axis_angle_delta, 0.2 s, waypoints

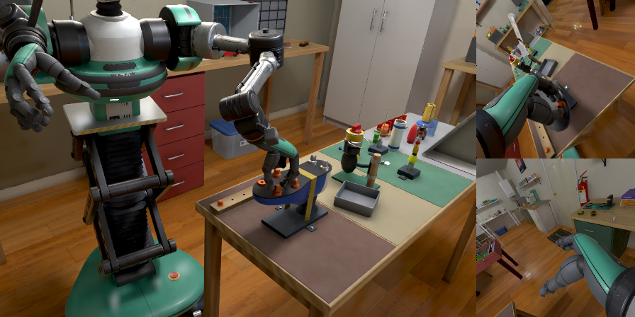R 527 -188 408, 63 56 -54, 69 -72 6, 96, tips 15 -12 123, 21 106 124, 4 106 125, -13 107 122, -28 104 102. L 570 217 171, 0 -1 -100, -10 -100 1, 20, tips 16 -29 124, 23 -64 125, 6 -65 125, -10 -40 66, -21 -39 59. Base. Camera 1136 -254 614, -75 47 -46, 51 86 5

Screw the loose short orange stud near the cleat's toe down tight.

right position: 0.0 0.0 0.1; rotation: 0.32 -0.72 0.61 0.1
left position: -0.1 0.0 -0.1; rotation: 0.00 0.03 1.00 27.5; thumb: 0.0 0.0 0.0; index: 0.0 0.0 0.0; middle: 0.0 0.0 0.0; ring: 0.0 0.1 0.0; little: 0.0 0.0 -0.1
base: 0.0 0.0 0.0
